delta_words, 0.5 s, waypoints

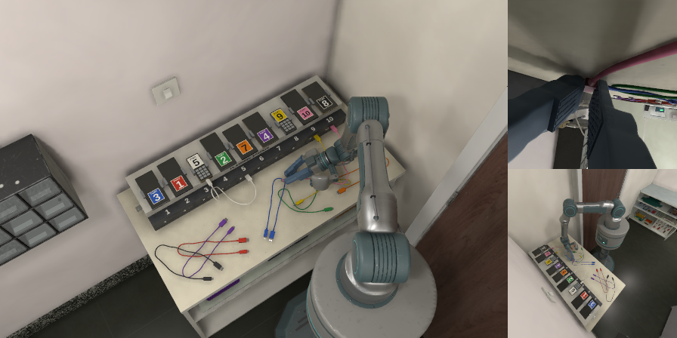R 80 1584 818, -85 47 -25, 21 -13 -97, 10. Base. Camera 2403, -3 88 48, 100 3 0

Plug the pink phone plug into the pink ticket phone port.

R right 4 up 46 away 6 cw 4 tipright 1 close 10 B500500500
